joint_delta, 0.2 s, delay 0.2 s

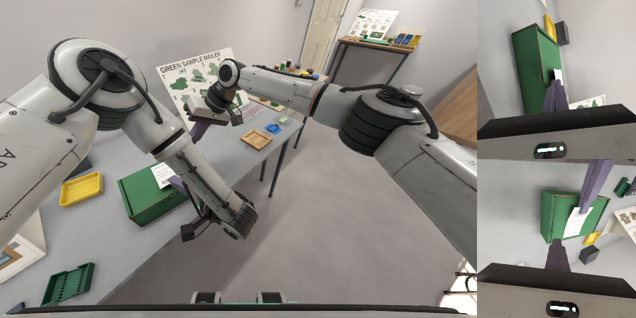R joints 89 0 -88 54 113 -64 16, 539 161 133, -5 58 -81, -53 68 52, 0. L joints 103 -10 -137 111 76 -112 80, 422 194 91, 57 77 -30, 24 19 95, 0. Torso joints 305. Base. Head 0 48. Camera 149 0 492, 67 0 -74, 0 -100 0

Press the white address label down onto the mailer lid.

R492408509401485502494500 L500501500502499501500499
